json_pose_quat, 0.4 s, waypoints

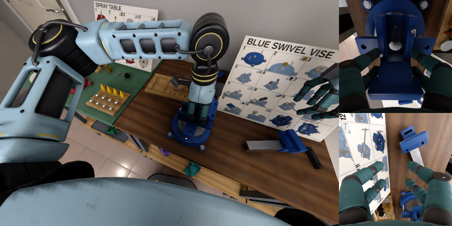R 401 -351 180, 0 0 -100, -98 22 0, 39, tips 19 -27 131, 19 27 131, -19 26 131, -19 -26 131. L 359 -49 131, -3 -15 -99, 98 -21 0, 47, tips 18 32 130, 19 -32 131, -19 -37 131, -19 37 131. Base. Camera 126 11 448, 55 11 -83, 19 -98 0
{"right": {"position": [0.401, -0.351, 0.180], "rotation": [0.001, -0.626, 0.779, 0.000], "gripper": 0.039, "thumb": [0.019, -0.027, 0.131], "index": [0.019, 0.027, 0.131], "middle": [-0.019, 0.026, 0.131], "ring": [-0.019, -0.026, 0.131]}, "left": {"position": [0.359, -0.049, 0.131], "rotation": [0.048, 0.777, 0.625, -0.061], "gripper": 0.047, "thumb": [0.018, 0.032, 0.130], "index": [0.019, -0.032, 0.131], "middle": [-0.019, -0.037, 0.131], "ring": [-0.019, 0.037, 0.131]}, "base": [0.000, 0.000, 0.000]}

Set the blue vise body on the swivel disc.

{"right": {"position": [0.400, -0.351, 0.181]}, "left": {"position": [0.358, -0.048, 0.129], "rotation": [0.035, 0.778, 0.626, -0.041], "gripper": 0.032, "thumb": [0.019, 0.004, 0.121], "index": [0.019, 0.009, 0.113], "middle": [-0.019, 0.003, 0.117], "ring": [-0.019, -0.003, 0.118]}}
